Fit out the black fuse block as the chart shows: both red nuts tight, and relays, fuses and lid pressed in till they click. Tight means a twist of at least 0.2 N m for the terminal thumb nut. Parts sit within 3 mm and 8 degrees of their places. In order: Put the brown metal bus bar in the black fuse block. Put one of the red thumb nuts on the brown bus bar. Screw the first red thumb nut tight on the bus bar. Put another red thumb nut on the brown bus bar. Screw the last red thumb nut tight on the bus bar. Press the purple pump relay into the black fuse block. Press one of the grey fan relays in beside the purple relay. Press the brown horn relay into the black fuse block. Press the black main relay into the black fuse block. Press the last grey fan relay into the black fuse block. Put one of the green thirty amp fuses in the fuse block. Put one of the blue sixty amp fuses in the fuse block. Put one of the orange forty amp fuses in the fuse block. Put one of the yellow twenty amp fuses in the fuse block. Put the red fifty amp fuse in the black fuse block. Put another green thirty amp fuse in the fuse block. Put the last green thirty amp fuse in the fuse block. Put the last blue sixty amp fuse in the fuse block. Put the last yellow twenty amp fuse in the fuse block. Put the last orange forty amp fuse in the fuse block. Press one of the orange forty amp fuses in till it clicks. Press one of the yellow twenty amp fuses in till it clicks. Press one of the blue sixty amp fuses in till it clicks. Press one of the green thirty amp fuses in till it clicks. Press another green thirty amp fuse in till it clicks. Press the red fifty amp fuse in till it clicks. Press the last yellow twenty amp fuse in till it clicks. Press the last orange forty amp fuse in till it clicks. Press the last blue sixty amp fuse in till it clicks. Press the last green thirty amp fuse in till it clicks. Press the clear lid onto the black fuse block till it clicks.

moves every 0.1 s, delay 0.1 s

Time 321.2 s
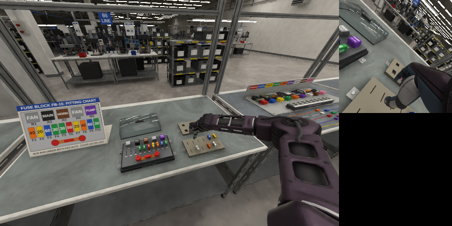C536 R538627373499600500475500597026t512512604i512567605m505536562r492534555l482533549e584557303 E486535

R550500511
R549502511500500499500e509499493
R540512509e503504496
R530523507
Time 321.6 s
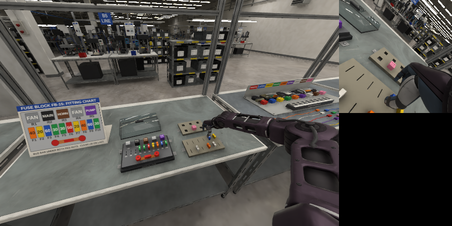C535 R559629378499600500475500597026t512512604i512567605m505536562r492534555l482533549e588558299 E486535

R516528503
R505526500
R499515499
hold
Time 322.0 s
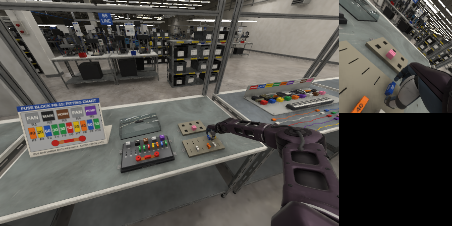C536 R563640379499600500475500597026t512512604i512567605m505536562r492534555l482533549e586564300 E486535

R499499498
hold
Rt500505500i500495500l500499501
hold
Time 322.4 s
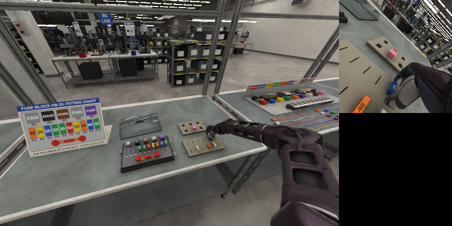C536 R563640379500600500475500597025t512513604i512566605m505536562r492534555l482533550e586564300 E486535

Ri500495500
Rt500504500i500495500
Rt500504500i500495500
Ri500495500
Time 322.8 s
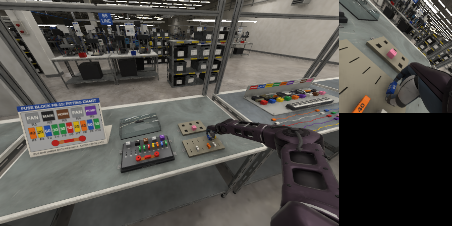C536 R563640379500600500475500597017t513518604i512560605m506536562r492534555l482532550e586564300 E486535

Rt500503500i500495500
Rt501500500i500498500
Rt501511498i502488497m500500499r500500499l501501499
Rt502522494i504478492m500500497r500500497l501500498
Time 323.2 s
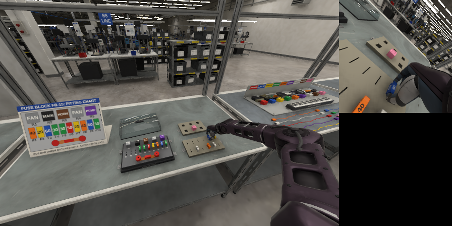C536 R563640379500600500475500597015t513519604i512558606m506536562r492534555l482532550e586564300 E486535

R499498499t502529490i505471488
R499488499m500500497l501500498
R497476498t503529489i504471488m500500497r500500498l501500498
R489465496r500500498
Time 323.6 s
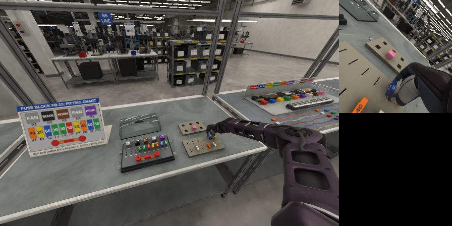C536 R563635379500600500475500597013t512521604i513556605m506536558r492534552l483533548e588562299 E486535

R478462493m500500497r500500498l500500498
R462472490r500500498l500500498
R449488487e491490507
R443497486m500500498r500500498l500500498e486492512
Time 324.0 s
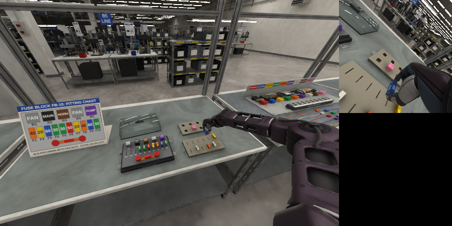C535 R548624376500600500475500597013t512521604i514556605m506536555r492534550l483533545e587556300 E486535

R443499486500499500500
R444500485
R445499485t505529488m500501499r500501499l500501499
R444499485e472500519
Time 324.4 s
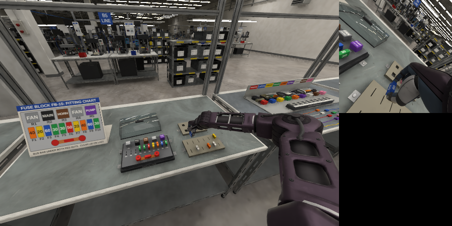C536 R524623370500600500475500597013t512521604i514557606m506536554r492534549l482533544e579555306 E486535

R443500486e469500519
R443500486e467502518
R443500485t503528489i504471487m500501499r500501499l500501499e464504517
R445499485e462501515
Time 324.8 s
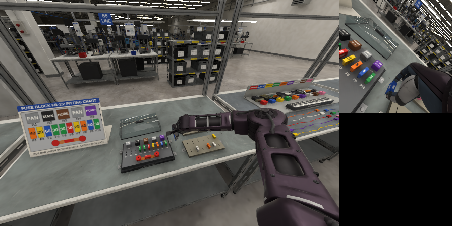C536 R501624364500600500475500597013t514522604i513557606m506537553r492535548l482534543e565556314 E486535

R444499486e458502514
R445499486e455503512
R445500485e454503509
R444499485
